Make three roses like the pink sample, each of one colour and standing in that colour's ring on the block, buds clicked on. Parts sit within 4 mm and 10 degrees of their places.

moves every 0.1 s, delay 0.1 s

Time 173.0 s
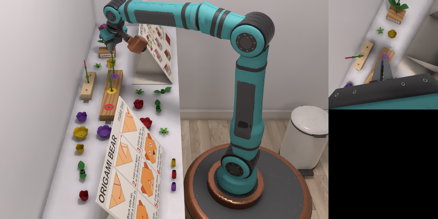C542 R439715589478594525575500566004

R501517498
R501517499500500500508
R501517499
R500516498499500500500
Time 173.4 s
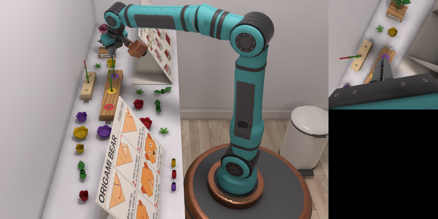C542 R439721589478594525575500566004

R500514498
R500509498
R500504499500500501508
hold
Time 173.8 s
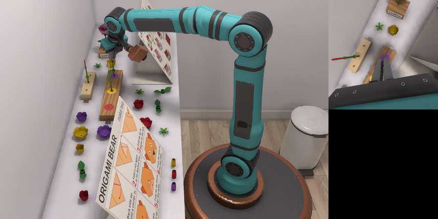C542 R439726589478594525575500566005

hold
hold
R501500499500500500520
hold
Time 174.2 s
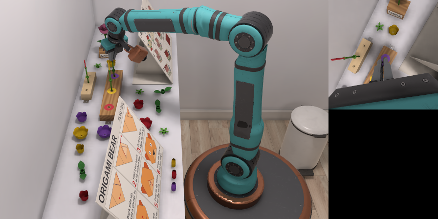C542 R439726589477594525575501566004

hold
hold
R501497499
R500488499
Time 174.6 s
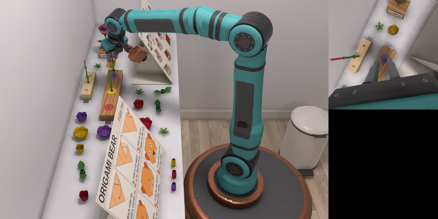C542 R439727589478594525575501566024

R500478499
R500469499
R499467498
R490472494502503502500
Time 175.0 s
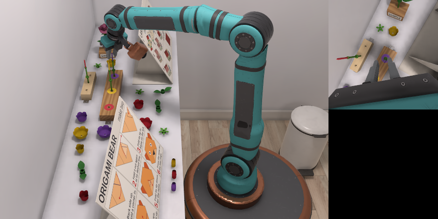C542 R438721589478594525575501566024

R478479489504505504500
R464486483507509506500
R454489478510511507500
R452491477511512507500
